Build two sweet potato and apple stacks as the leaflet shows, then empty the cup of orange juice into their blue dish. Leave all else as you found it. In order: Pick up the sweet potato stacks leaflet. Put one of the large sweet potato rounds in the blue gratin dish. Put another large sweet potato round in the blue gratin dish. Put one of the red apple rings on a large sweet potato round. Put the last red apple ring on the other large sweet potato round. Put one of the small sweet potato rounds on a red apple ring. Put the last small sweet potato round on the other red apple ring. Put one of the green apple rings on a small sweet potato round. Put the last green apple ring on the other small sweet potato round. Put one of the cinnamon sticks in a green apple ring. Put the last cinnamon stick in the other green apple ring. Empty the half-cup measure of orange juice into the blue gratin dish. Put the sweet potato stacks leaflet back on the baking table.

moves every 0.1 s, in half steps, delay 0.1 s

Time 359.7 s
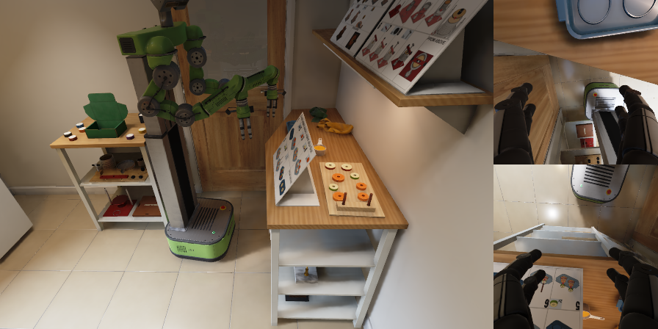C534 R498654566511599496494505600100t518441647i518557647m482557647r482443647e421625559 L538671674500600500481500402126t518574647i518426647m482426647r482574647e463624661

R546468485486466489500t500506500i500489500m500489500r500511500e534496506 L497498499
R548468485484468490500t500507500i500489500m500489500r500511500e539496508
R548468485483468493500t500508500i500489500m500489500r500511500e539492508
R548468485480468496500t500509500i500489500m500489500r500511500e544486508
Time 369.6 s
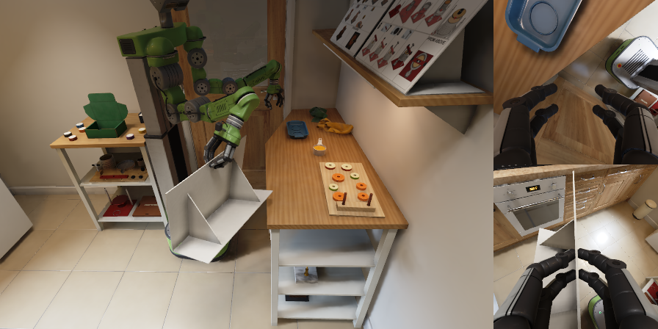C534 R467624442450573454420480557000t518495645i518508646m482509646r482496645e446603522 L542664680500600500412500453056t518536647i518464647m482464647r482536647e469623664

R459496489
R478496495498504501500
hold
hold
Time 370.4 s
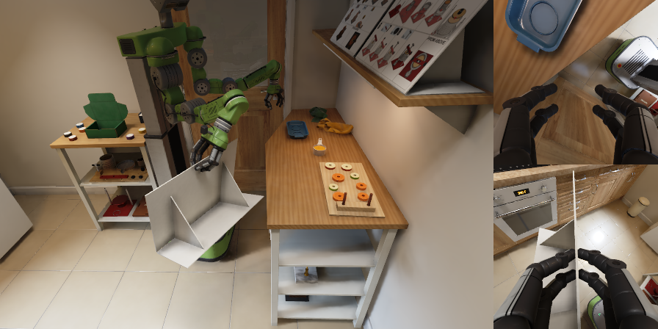C534 R458624439447572456423480561000t518495645i518508646m482509646r482496645e442604521 L542664680500600500412500452056t518536647i518464647m482464647r482536647e469623664

R501496506 L495498504
hold
hold
hold
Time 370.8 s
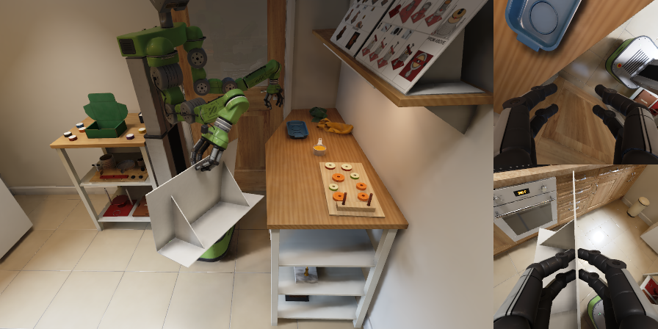C534 R458624440447572456423480561000t518495645i518508646m482509646r482496645e442604521 L542664680500600500412500452056t518536647i518464647m482464647r482536647e469623664

B502499499
B506496494
Rt500512494i500476485m500476487r500518491 B513490486
B521483477
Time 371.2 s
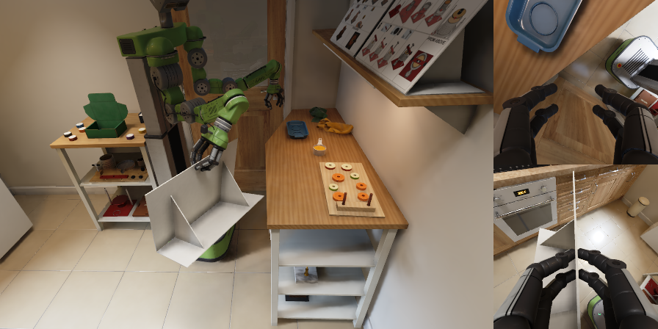C534 R457623439446572457424480561000t518495645i518508646m482509646r482496645e442604520 L542664679500600500412500453056t518536647i518464647m482464647r482536647e470623663

B529476469
B535470462
B540465455
B545461450
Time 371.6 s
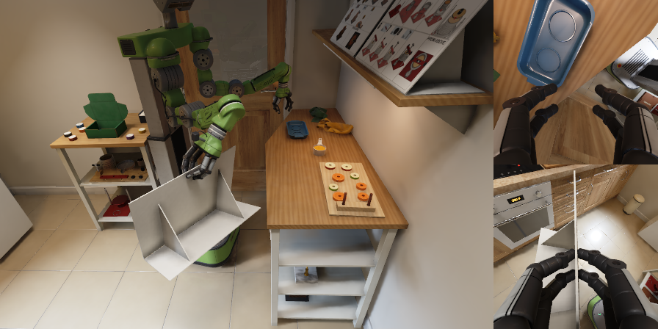C534 R452623424443572461429480568000t518495645i518508646m482509646r482495645e444604505 L557664656500600500408500461056t518536647i518464647m482464647r482536647e484623646

B549458446
B551456444
B552454441
B552453440
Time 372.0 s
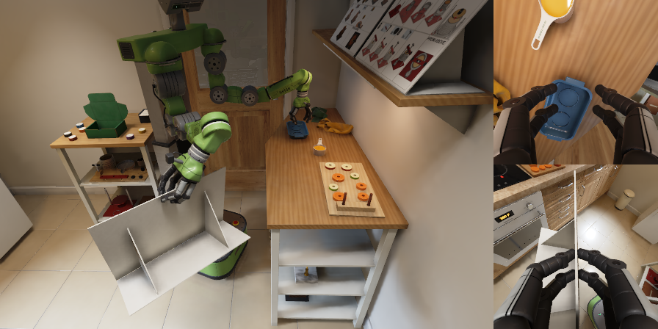C534 R439623396438572471440480578000t518495645i518508646m482508646r482495645e443604478 L578664609500600500403500475056t518536647i518464647m482464647r482536647e504623611

B552454441
B551455443
B549458446
B545461449
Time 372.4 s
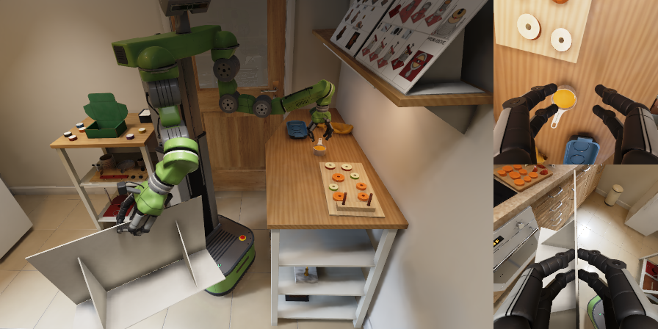C534 R418624368433572482455480587000t518495645i518508646m482508646r482495645e436604449 L593664554500600500400500492056t518536647i518464647m482464647r482536647e519623569

B541465455
R499494509 B535470461
B529476468
B522481475
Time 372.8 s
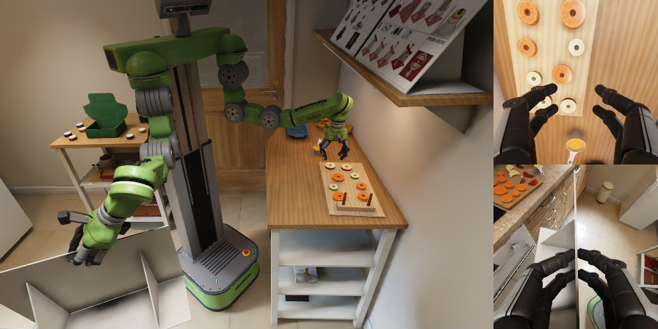C534 R399624348432573491467480592000t518495645i518508646m482508646r482495645e428604427 L597664509500600501400500506056t518536647i518464647m482464647r482536647e527623535

B515487483
B508494492
hold
hold
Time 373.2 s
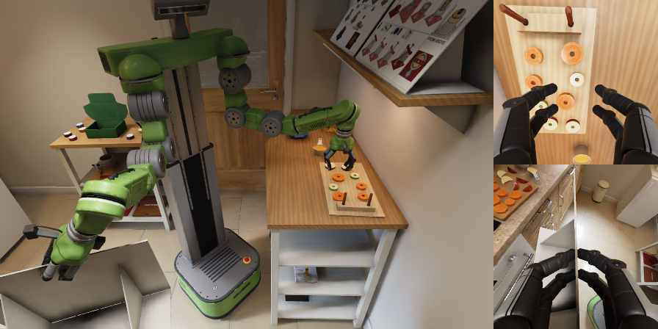C534 R390624342431573495472480594000t518495645i518508646m482508646r482495645e424604419 L597664492500600501401500511056t518536647i518464647m482464647r482536647e528623521

hold
hold
hold
hold
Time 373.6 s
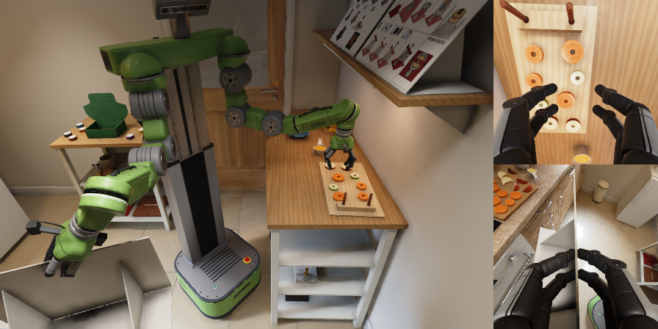C534 R391623343431572494472480594000t518495645i518508646m482508646r482495645e424604418 L597664493500600500401500511056t518536647i518464647m482464647r482536647e528623521

hold
hold
hold
hold
